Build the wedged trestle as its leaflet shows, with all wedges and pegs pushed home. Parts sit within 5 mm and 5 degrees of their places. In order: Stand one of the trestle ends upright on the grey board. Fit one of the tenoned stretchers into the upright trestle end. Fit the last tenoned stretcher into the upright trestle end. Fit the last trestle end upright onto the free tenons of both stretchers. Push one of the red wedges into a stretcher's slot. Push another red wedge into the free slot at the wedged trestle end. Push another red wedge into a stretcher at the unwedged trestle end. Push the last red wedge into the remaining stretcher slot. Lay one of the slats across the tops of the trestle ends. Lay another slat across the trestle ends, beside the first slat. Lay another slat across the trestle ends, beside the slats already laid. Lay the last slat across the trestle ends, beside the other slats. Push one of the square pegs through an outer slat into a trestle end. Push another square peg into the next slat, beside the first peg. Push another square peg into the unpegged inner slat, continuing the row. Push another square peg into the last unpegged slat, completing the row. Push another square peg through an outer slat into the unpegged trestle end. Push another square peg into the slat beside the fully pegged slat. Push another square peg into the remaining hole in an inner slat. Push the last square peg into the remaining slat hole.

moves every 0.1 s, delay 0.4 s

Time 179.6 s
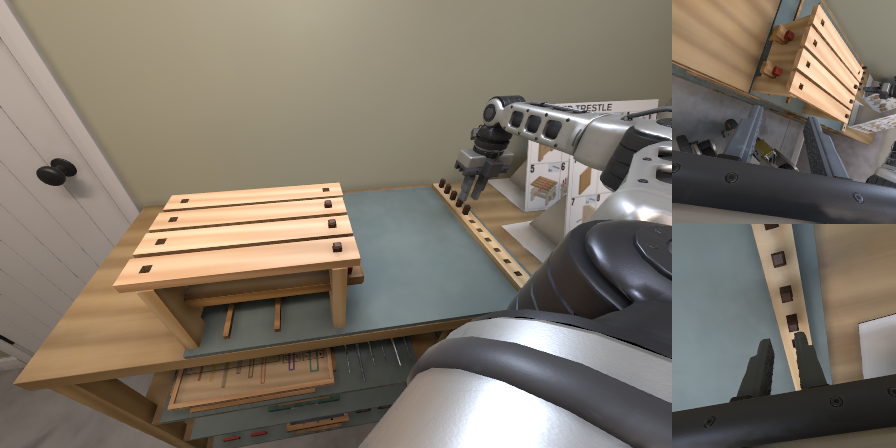C540 R588598389500600499599500515023e592534317 L403536277542572555575438523044e381526181

hold
R500507499
R500513499
R500511500
R500505500
R500502500500501500500
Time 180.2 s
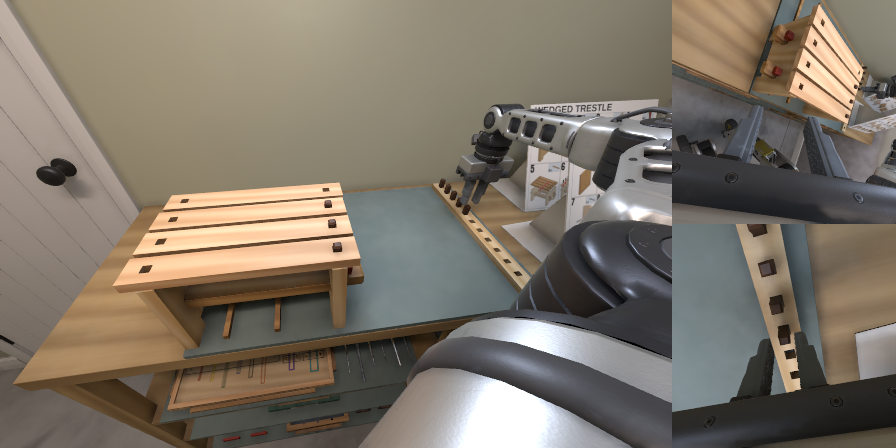C540 R588600389500600500599500515023e591534318 L403536277542572555575438523044e381526181

hold
R500500500
R500500500500500500477
hold
hold
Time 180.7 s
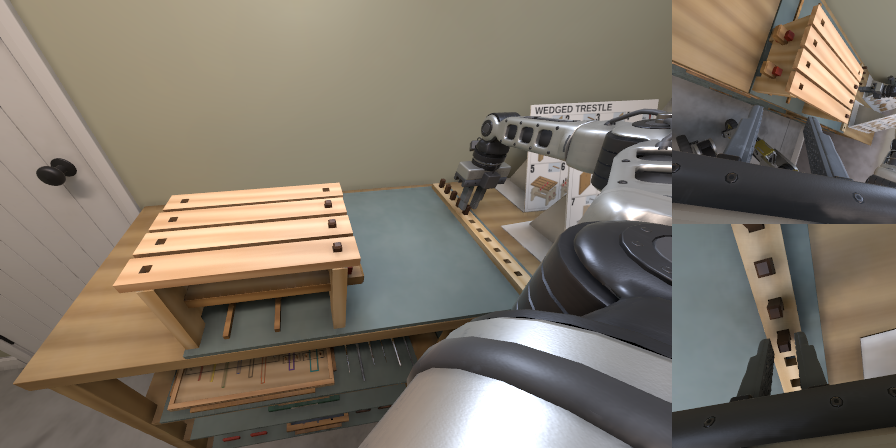C540 R588604389500600500599500514023e591534318 L403536277542572555575438523044e381526181

hold
R500497500
R500485500
R498472499
R487464495
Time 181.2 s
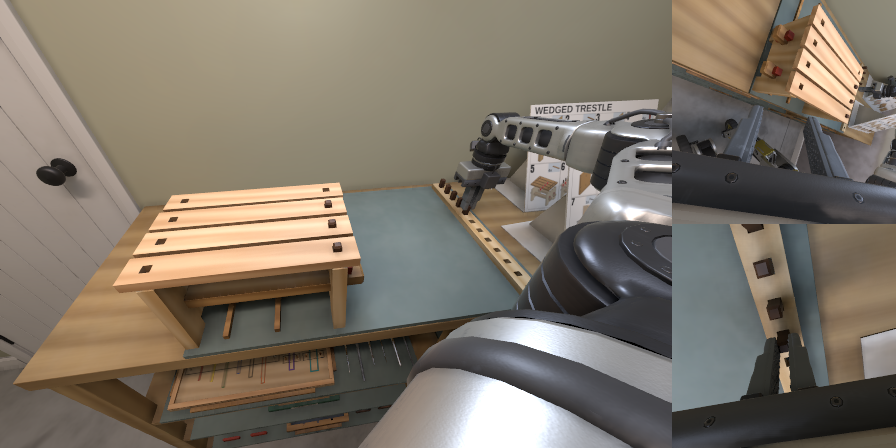C540 R588604389500600500599500514011e591534318 L403536277542572555575438523044e381526181

R474463490
R464468486
R458474484
R455480483
R453484483499499501500
